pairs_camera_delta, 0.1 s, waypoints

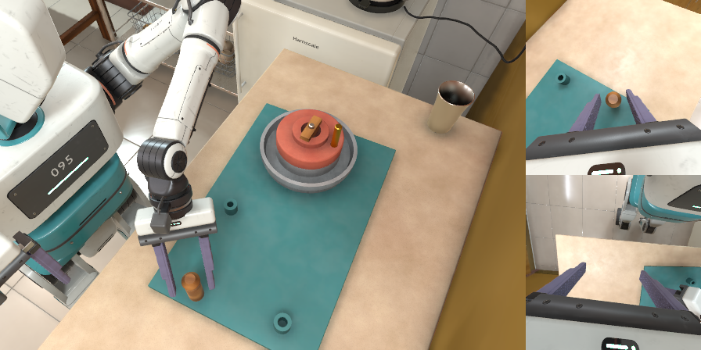R -347 203 600, 0 54 84, 55 -70 45, 128. L -132 203 769, 10 88 46, -98 16 -11, 60. Camera 1837, 0 -54 -84

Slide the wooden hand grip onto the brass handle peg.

R: position x=+0 y=+0 z=+0 | L: position x=+0 y=+0 z=+0 rotation rx=-0.5 ry=-0.2 rz=-0.4 grip=-40
